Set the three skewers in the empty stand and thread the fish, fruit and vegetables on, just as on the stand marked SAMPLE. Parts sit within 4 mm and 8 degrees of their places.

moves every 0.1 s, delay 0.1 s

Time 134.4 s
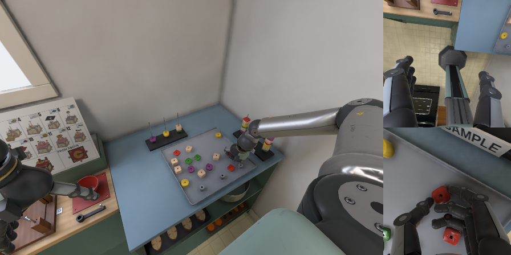C543 R555681386499593538590517459003t500465645i523512646m500485623r477480610e603565324 L423594279500600500585500553126t500576645i523426647m500426647r477426647e380503220 E468542

Rt500505500
Rt500505500
Rt500505500
hold
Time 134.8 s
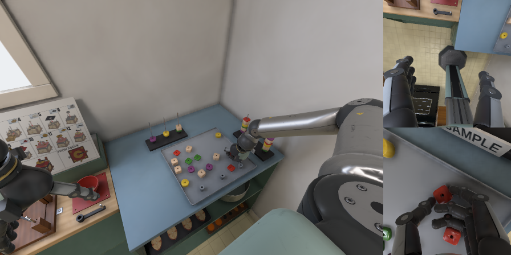C543 R555681386499593538590517459000t500468645i523513647m500485623r477480610e603565324 L423594279500600500585500553126t500576645i523426647m500426647r477426647e380503220 E468542

Ri500503501
Ri500502501
R501502498499500500500
hold
R501501498
R501495498
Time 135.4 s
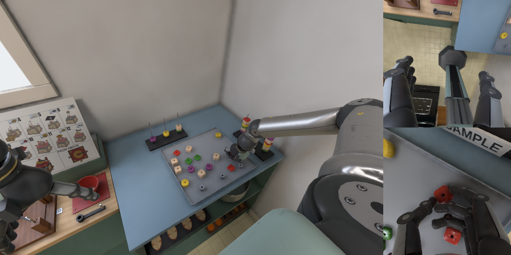C543 R555681386499593538590518459000t500470646i523514647m500485623r477480610e603565324 L423594279500600500585500553126t500576645i523426647m500426647r477426647e380503220 E468542

R498488499
R488480502t500502500i500497499
R476475504500499500500t500503500i500495499
R464474508500498500500i500495498e481494517
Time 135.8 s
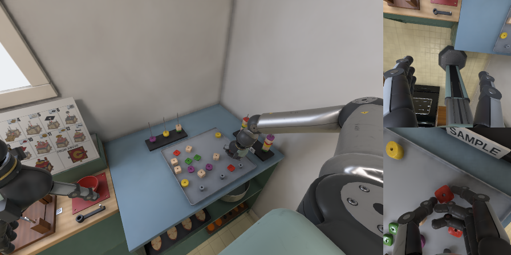C543 R549673387498593537590518460000t500471646i523515647m500485623r477480610e602564324 L423594279500600500585500553126t500576645i523426647m500426647r477426647e380503220 E468542

R456475510500497500500t500504500i500495498e474493522
R452476512500497500500e470493524
R453479511500497499500
R452479511500496499500
